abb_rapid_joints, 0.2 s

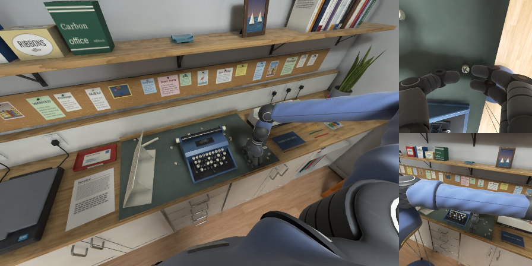R joints 92 77 -119 122 -67 -14 -50, 499 -500 40, -1 1 -100, -100 -3 1, 19, tips 0 -22 159, 15 20 160, -15 20 160. Torso joints 780. Base. Head -20 45. Camera 131 -37 798, 66 -24 -71, -34 -94 0
MoveAbsJ [92.5,77.3,-119.5,122.4,-66.6,-13.5,-49.8], vmax, fine, tool0;
g_MoveTo 19.0;
Set_thumb [0.0,-21.7,158.7];
Set_index [15.2,19.9,160.3];
Set_middle [-15.2,19.8,160.1];
Set_torso [780.1];
Set_base [0.0,0.0,0.0];
Set_head [-19.9,45.0];

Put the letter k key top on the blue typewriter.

MoveAbsJ [91.3,77.1,-119.7,121.9,-65.1,-14.3,-50.4], vmax, fine, tool0;
g_MoveTo 19.5;
Set_thumb [0.0,-22.3,159.5];
Set_index [15.2,20.6,161.0];
Set_middle [-15.2,19.4,159.7];
Set_base [0.0,-0.1,0.0];
Set_head [-19.9,44.9];
